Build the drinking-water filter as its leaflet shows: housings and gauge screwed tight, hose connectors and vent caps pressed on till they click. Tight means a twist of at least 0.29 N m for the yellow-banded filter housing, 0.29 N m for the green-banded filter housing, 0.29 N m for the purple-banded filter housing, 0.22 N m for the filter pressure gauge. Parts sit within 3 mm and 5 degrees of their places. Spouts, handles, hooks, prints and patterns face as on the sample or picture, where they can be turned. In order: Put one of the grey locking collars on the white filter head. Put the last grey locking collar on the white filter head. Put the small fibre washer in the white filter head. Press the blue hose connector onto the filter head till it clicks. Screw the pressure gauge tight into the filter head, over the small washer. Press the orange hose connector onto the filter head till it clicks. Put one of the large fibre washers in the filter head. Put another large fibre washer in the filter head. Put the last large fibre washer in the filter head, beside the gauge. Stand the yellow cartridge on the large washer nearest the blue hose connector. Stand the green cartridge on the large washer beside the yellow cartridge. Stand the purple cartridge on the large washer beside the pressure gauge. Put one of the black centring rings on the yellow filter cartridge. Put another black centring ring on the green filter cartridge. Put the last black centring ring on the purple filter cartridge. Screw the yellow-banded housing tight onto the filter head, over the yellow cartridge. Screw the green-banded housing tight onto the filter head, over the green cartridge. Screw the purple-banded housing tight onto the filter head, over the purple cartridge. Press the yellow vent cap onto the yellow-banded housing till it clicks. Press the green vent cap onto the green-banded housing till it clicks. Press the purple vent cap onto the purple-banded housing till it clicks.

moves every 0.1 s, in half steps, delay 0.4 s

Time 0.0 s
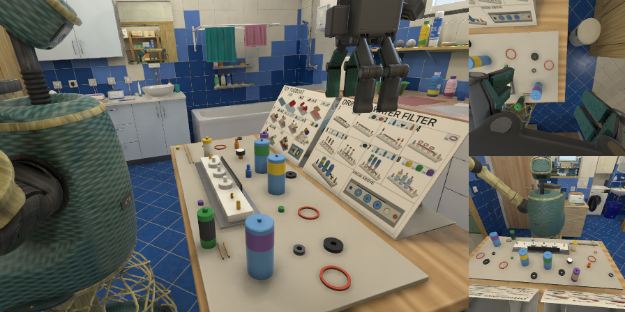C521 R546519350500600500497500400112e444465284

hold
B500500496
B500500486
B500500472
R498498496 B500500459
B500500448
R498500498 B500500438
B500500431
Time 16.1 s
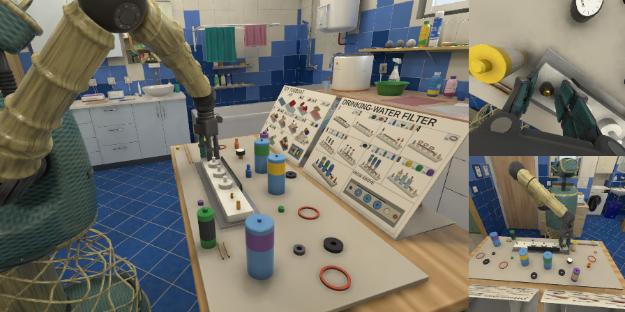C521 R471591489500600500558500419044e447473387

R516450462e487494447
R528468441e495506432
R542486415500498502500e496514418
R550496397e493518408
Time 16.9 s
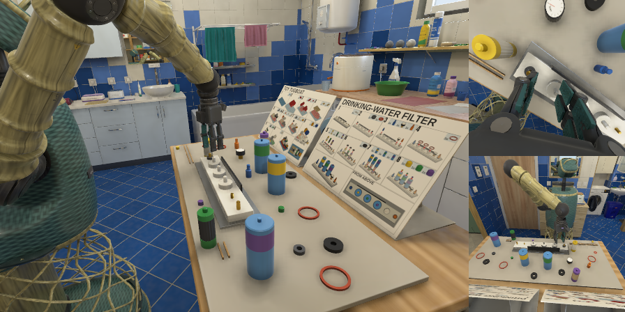C521 R477577476500600500559500419044e442471371

R555506384498498498500e482534415
R555504384498496498500e480534420
R555502386e478536424
R557504386e479538430
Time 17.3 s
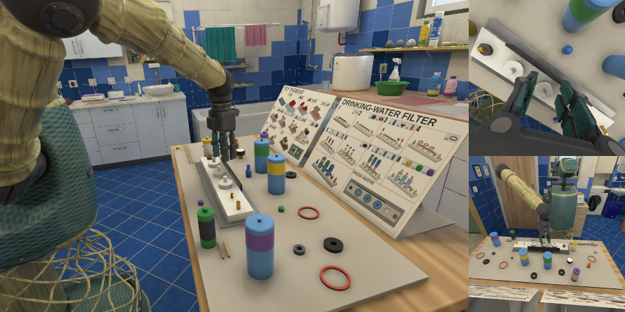C521 R489578452500600501560501420044e440477349

R557504386498498500500e480538436
R557504386e480536440
R557504384498498498500e480536444
R557504384498498498500e481536450
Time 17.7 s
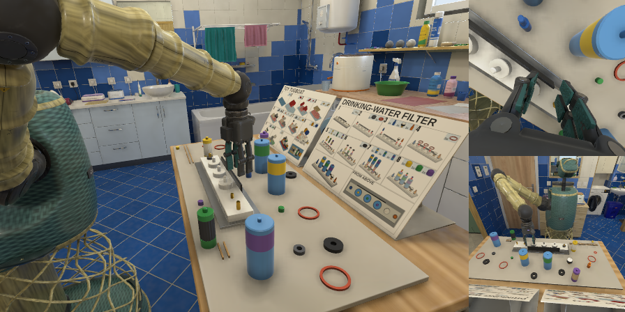C521 R501578427500600501562501421044e436486331

R557506386e483538453
R555512388498498500500e488538461
R552524394498496500500e493536469
R547536407e498534476
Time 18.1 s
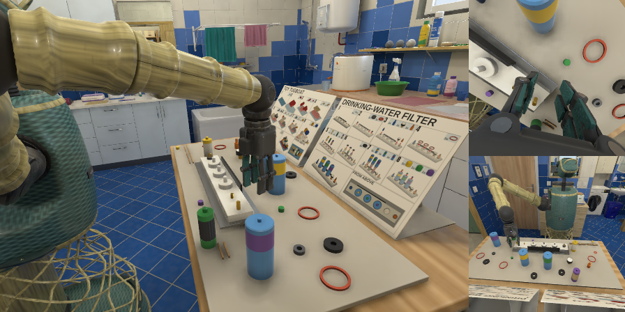C521 R514580402500600501563501422044e432494317

R535544432498498498500
R524546455
R514534475
R507522487
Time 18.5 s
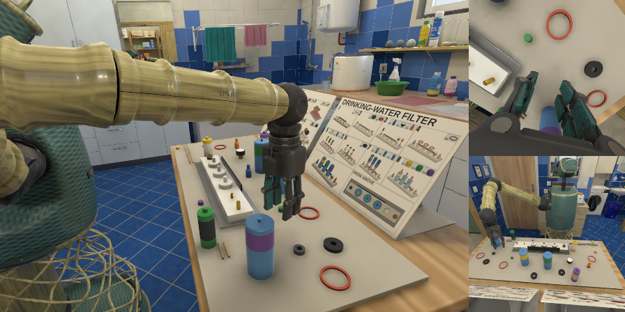C521 R525583377499600501564501423044e429503308

R502510496
R500502500
hold
hold
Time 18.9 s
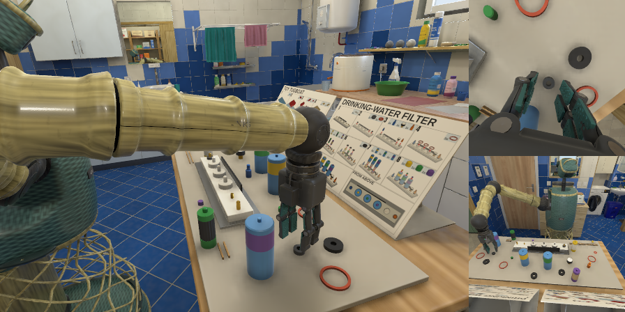C521 R531592366499600500565501424044e430508306

R500498504
R500500504
R500510504
R501522506
R500526504
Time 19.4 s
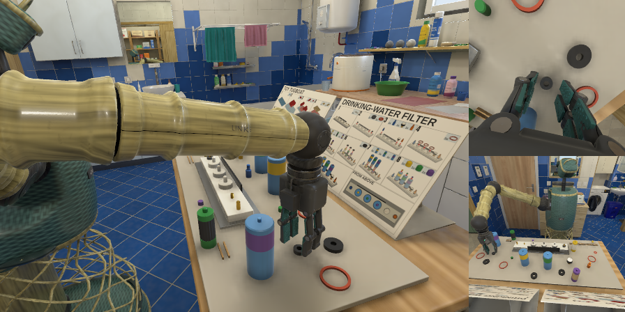C521 R532593365500600500565500424044e430509306

R498520502
R498510500
R498502500
hold
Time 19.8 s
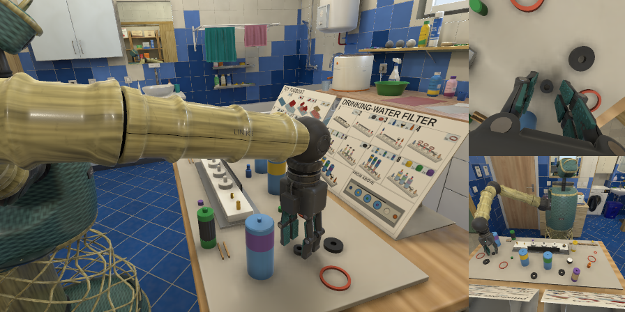C521 R532597366500600500565500424044e431509307

hold
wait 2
R500498502
Re502506496
R500498502
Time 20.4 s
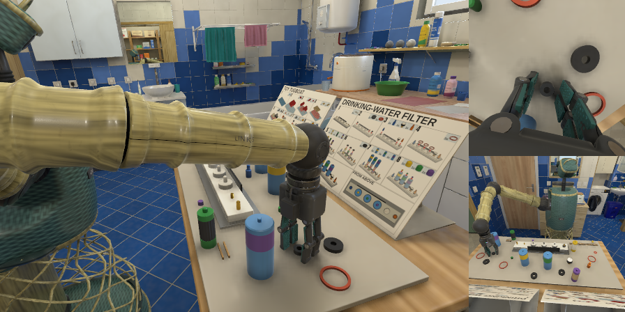C521 R532599366500600500565500424044e432510306

hold
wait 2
R500498502500500500476
hold
hold
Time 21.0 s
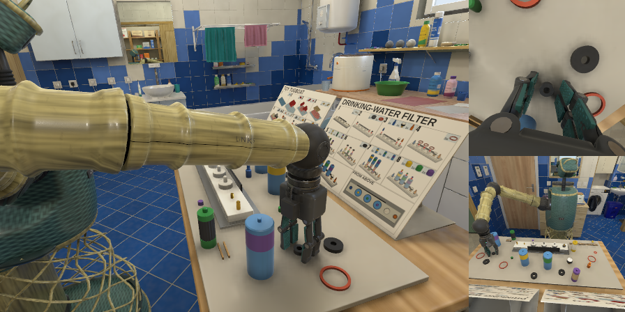C521 R532599366500600500565500424044e432510306

hold
hold
hold
hold
hold
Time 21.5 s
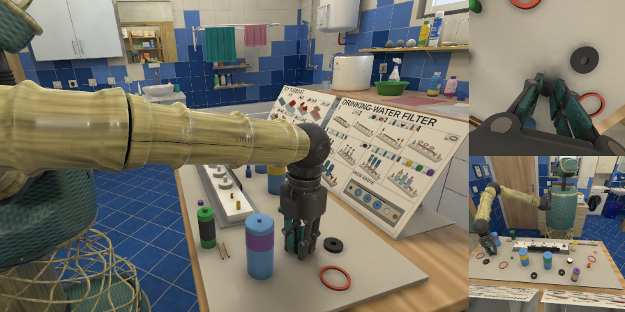C521 R532599366500600500565500424023e432510306

R498488502
R494474505
R487460515
R475454529
R457456551e484480500
R441462570500500500500e484478502
R432466583e484472506
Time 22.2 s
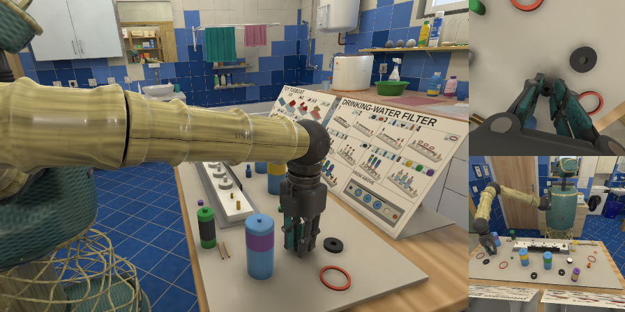C521 R532596367500600500565500424023e431509306

R426466588e489468511
R428470586e491468515
R435476577e496472517
R448486563
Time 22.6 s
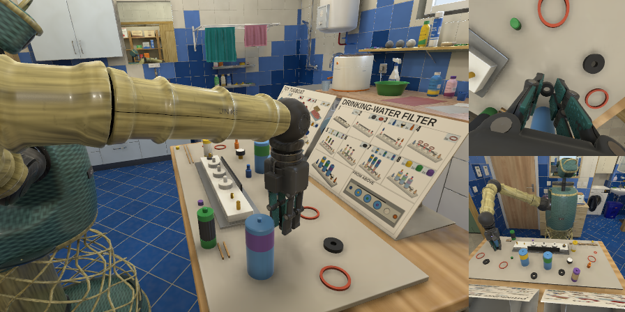C521 R523587376500600500565499424023e428505306

R459494548
R473502533
R486508518
R495508509
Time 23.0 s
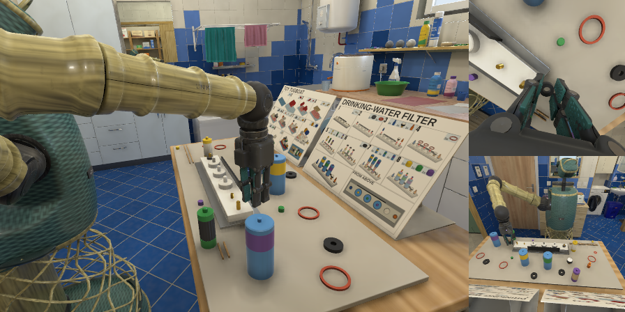C521 R508581394501600499565499424023e426498309

R498502504
hold
hold
hold
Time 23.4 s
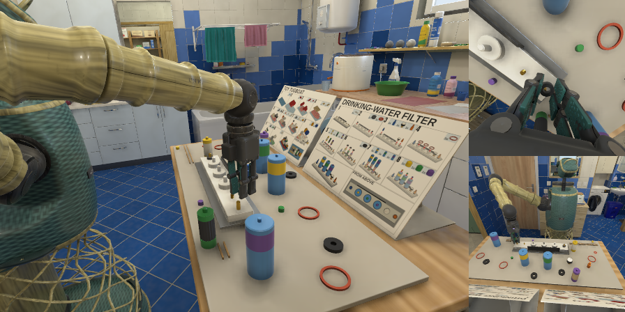C521 R502581401500600500565500424023e426495312

hold
R500500498
hold
R500500498
hold
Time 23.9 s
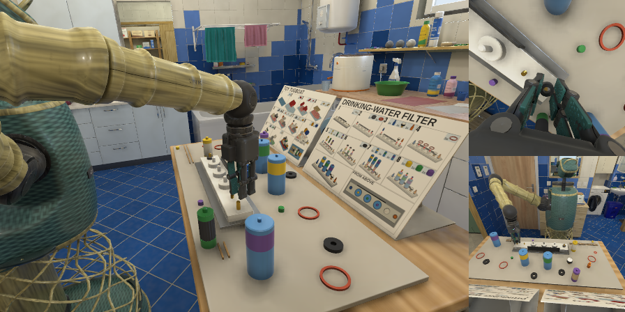C521 R502582402500600500565500424023e426495312

hold
hold
R491500495
R485504489
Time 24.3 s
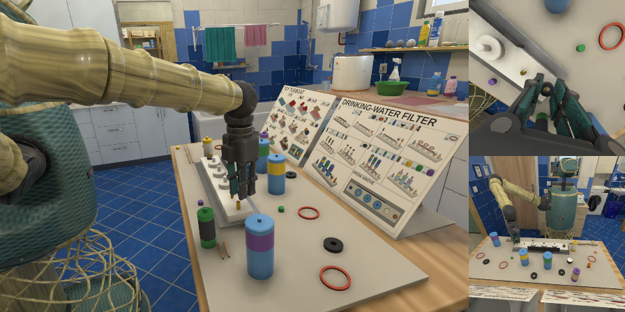C521 R502582401500600500565500424023e426495312

R483510488
R487516489
R491522495e501516490
R496522498
R500522500
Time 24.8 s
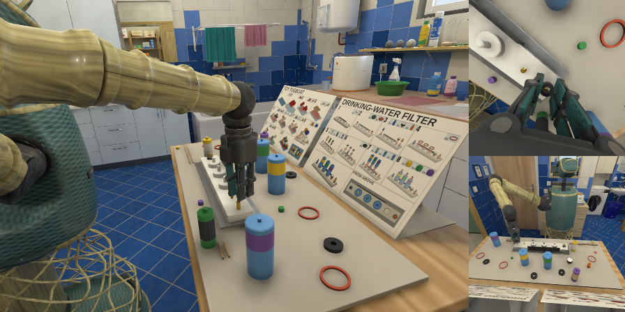C521 R500582400500600500565500424023e425495310

R500522502
R500520502
R500514502
R498506500
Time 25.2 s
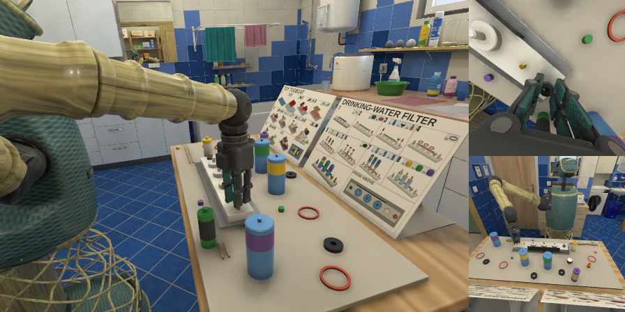C521 R498586398500600500565500424023e424498308

R498502500
hold
hold
R500500500
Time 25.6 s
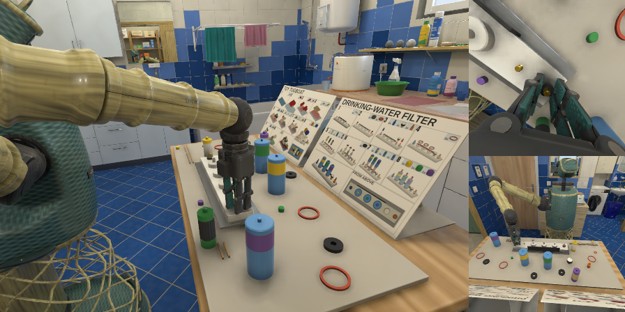C521 R499591398500600500565500424023e426499308

hold
hold
hold
R500500502500500500519
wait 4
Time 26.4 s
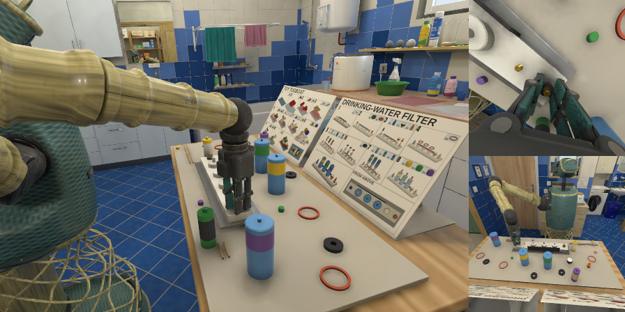C521 R498591398500600500565500424023e425499308

hold
R498486502
R498472504
R497456510
R494448521500498500500
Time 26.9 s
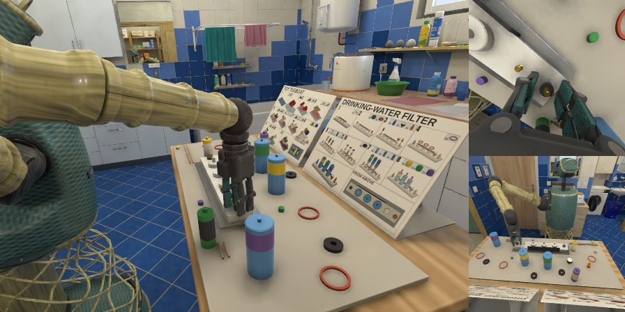C521 R499591398500600500565500424042e426499308

R488456545500496500500e507474525
R481472572500496500500e520470542
R476482597500494500500e528460561
R469484616500492500500e534456577
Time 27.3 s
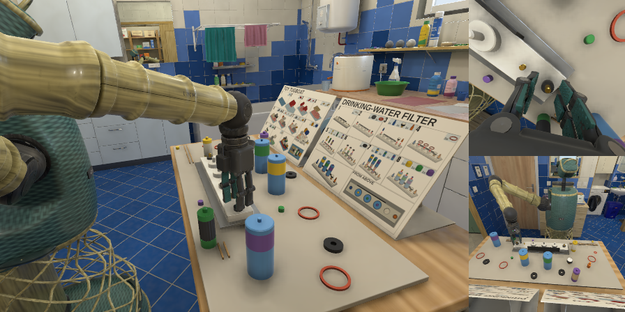C521 R498586399500600500565500424042e424497309

R466484622500488500500e537458585
R466484622500488500500e537460587
R468486622502488500500e535464589
R468486624502488500500e533468593
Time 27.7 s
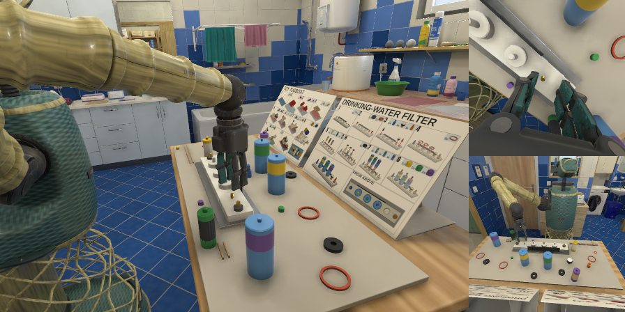C521 R495579413500600500568500426042e428489318

R466486624502486500500e532472595
R468486624502486500500e528476598
R468486624502488500500e526480600
R468486624502488500500e524484602
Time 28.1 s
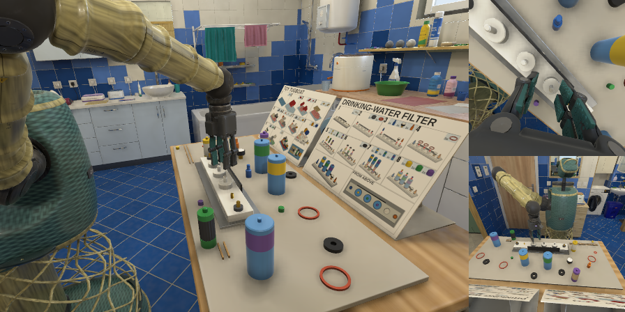C521 R487575439500600499574499432042e435480337

R468486624502488500500e520486602
R466486622502486500500e516490603
R468486622502486500500e515494605
R468486624502488500500e511496605
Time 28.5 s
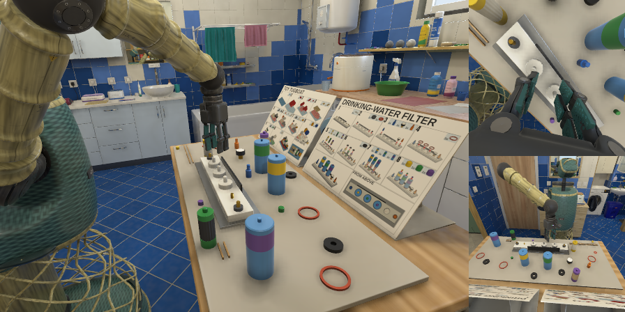C521 R480573466500600499580499440042e441474359

R468488624502488500500e509500606
R468488622500488500500e507504606
R468496622500488500500e505510608
R470512622502488500500e503518608
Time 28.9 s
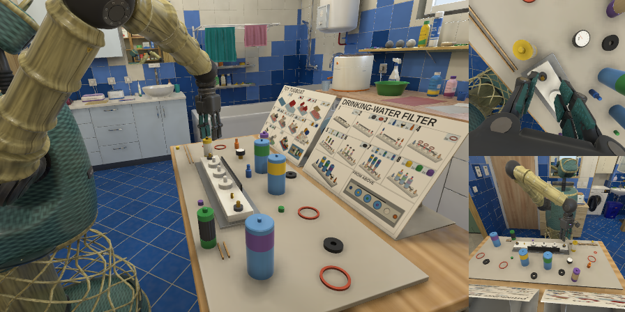C521 R473570492500600500585499448042e445471382

R471536613502488500500e507528606
R474558603502488500500e510538601
R480576586502488500500e511542589
R484584566502492500500e511544571
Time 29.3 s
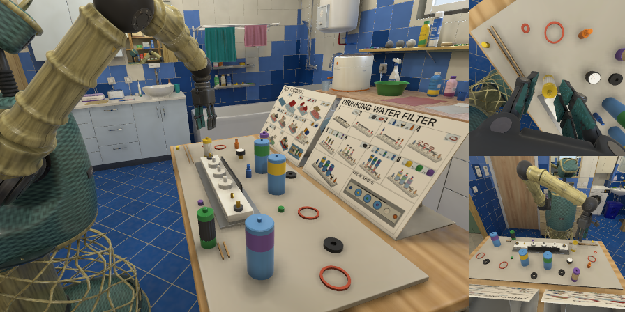C521 R465568519500600499590499456042e446472406

R488576545502494500500e512540555
R493562531e510530539
R498542518502498498500e506520523
R499526510
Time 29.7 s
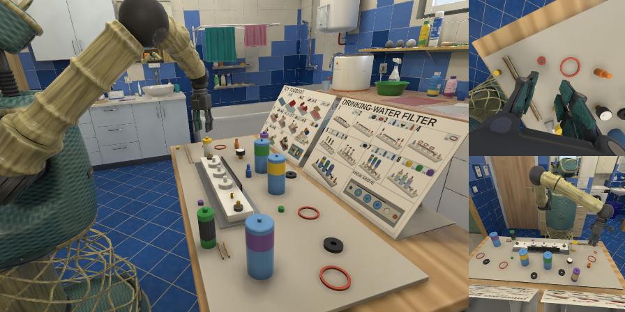C521 R459579541500600499593500464042e447480428

R498512504
hold
hold
hold
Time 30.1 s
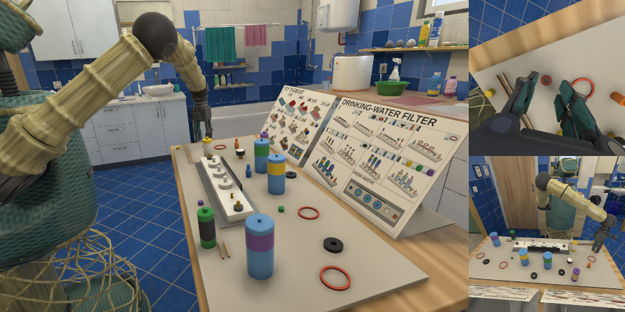C521 R457593549500600500594500467042e449487438

R500512500
R500522502
R500526502
R500520500
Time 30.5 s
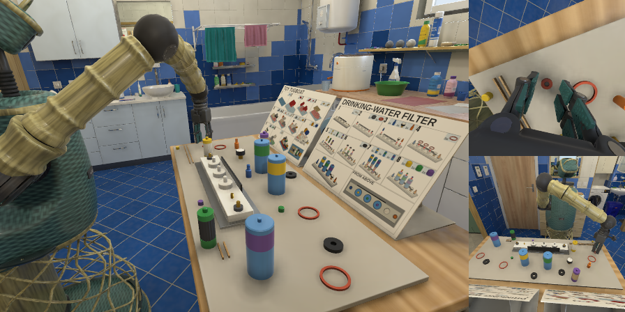C521 R457594549500600500594500467042e449488439

R500510498
R500502500
hold
hold
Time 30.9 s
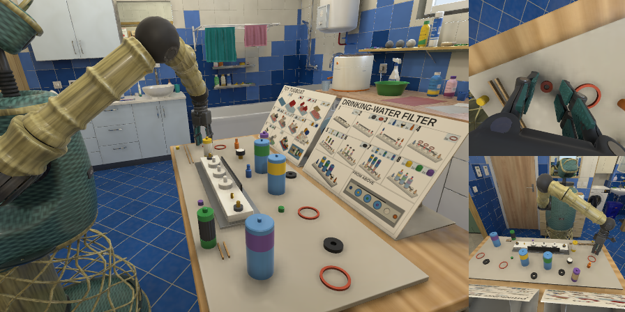C521 R457598550500600500594500467042e450489440

R500500500500500500476
hold
hold
hold
hold
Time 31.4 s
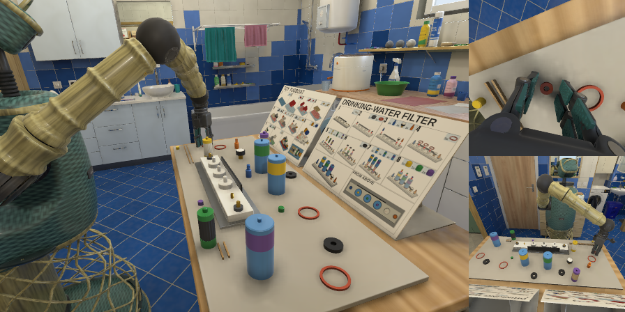C521 R457600550500600500594500467042e450489441

R500500500500500500497
hold
hold
R498486500
R498466500
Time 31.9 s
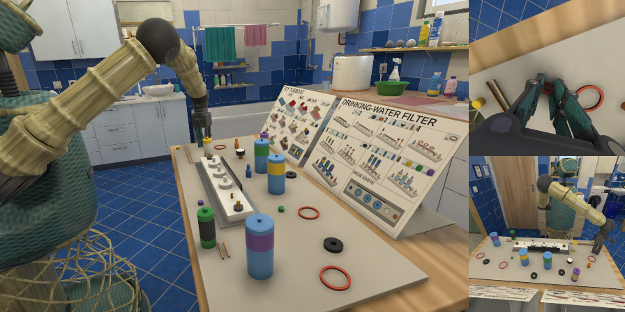C521 R457600550500600500594500467020e450489441

R500436500e492478481
R500412498e489472475
R500404498
R499410494
R507426473
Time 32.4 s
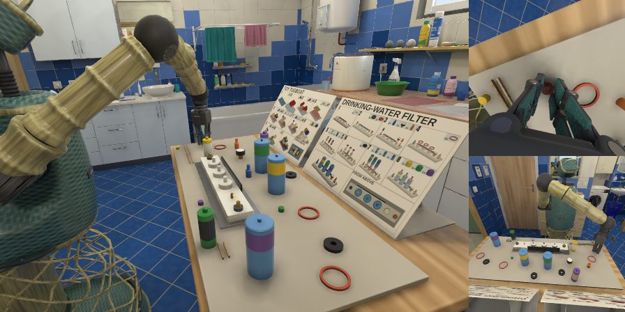C521 R457595550500600500594500467020e449488440

R516446442e502476436
R525468409e513480408
R533484384e515482390
R536494374e512486382
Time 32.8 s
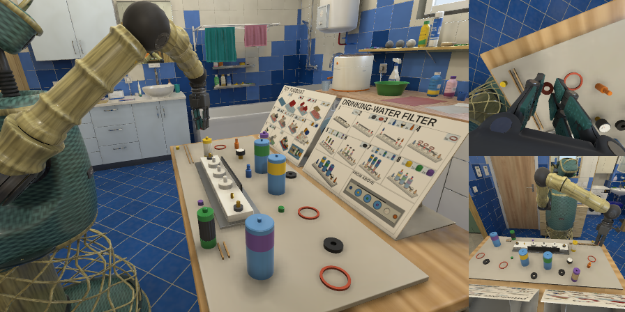C521 R457575548501600500594500467020e446481435

R535502372e510492380
R535506372e506498381
R535504370e500502381
R535504370e496506382
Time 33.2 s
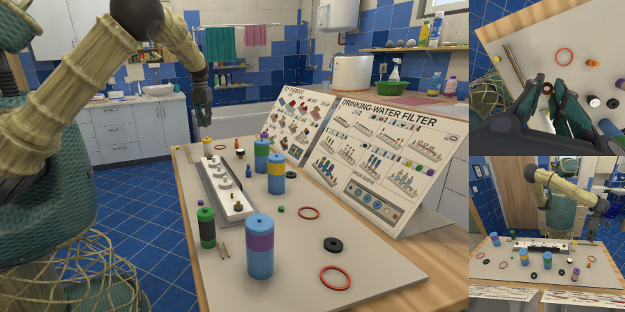C521 R463569528501600500594500467020e447476416

R535504372e494510382
R536504374e490514384
R536504374e484518385
R537504372e481522385
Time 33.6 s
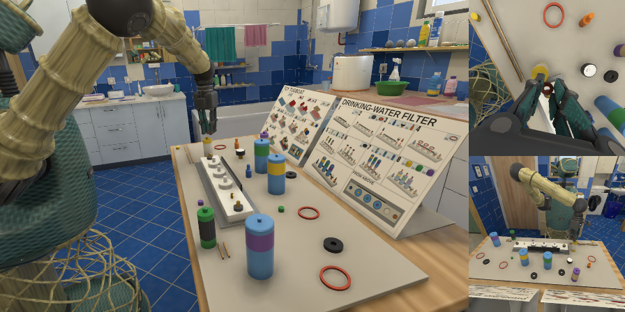C521 R471569500500600501594500467020e448475390

R535504372e477526388
R537504370e473530390
R535506372e469534395
R536506374e468538399
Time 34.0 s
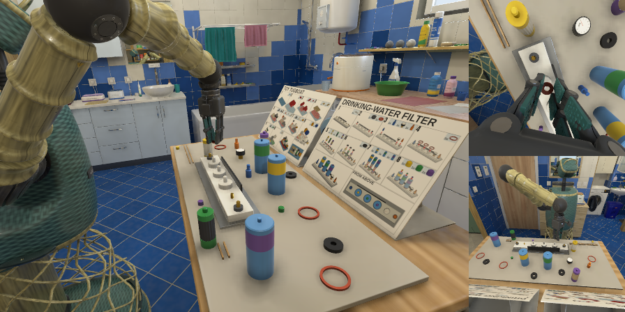C521 R479570473500600501594500467020e446478364

R536508374e466540403
R534518380e469544413
R532532394498500500500e475546426
R523548425
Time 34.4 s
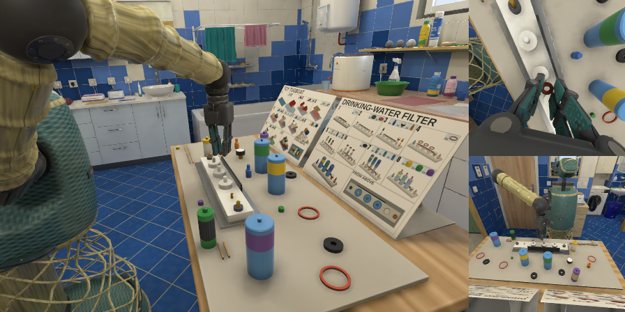C521 R487571445500600501594500467020e441485339

R514554454
R506544481498500500500
R501528494
R500512500
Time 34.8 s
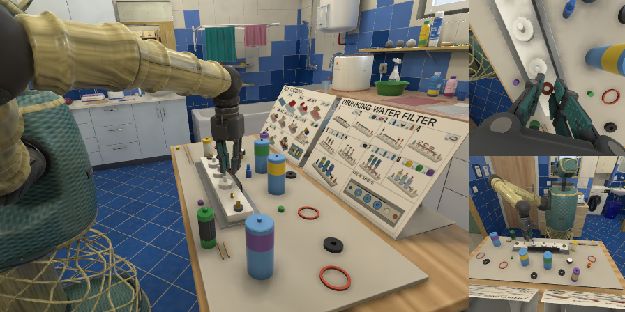C521 R494576421500600501594500467020e434495320

hold
R498500502
hold
hold
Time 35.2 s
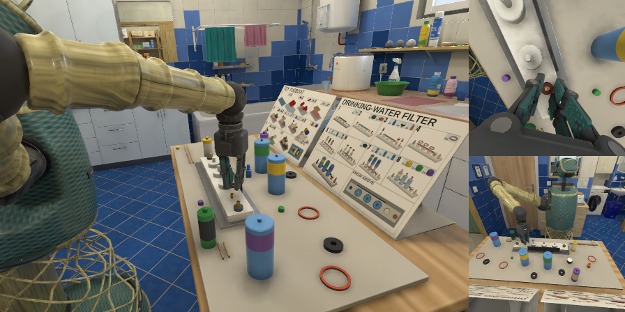C521 R496584417500600500594501467020e434499316

hold
R497500490
R494504480
R492512481
R495520486e498518484
R497524494
